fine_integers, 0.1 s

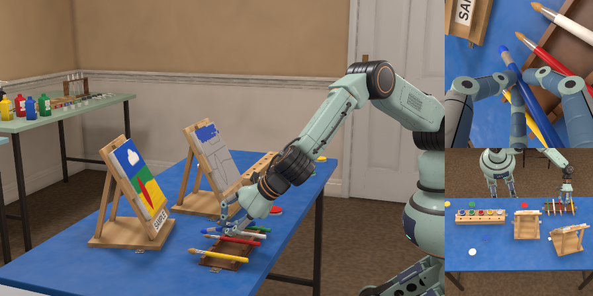R 573 393 76, 66 -21 -72, -69 18 -70, 9, tips 0 -12 145, 12 6 146, -12 6 146. Base. Camera 427 1634 608, 12 -96 -25, -99 -12 -1
57284,39324,7586,-15527,20436,-8487,946,0,-1151,14541,1227,643,14582,-1157,555,14595,0,0,0

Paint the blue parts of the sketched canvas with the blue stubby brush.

56678,34593,8852,-15371,21427,-8678,0,0,-780,14449,544,349,14285,-357,255,14195,-19,-2,0
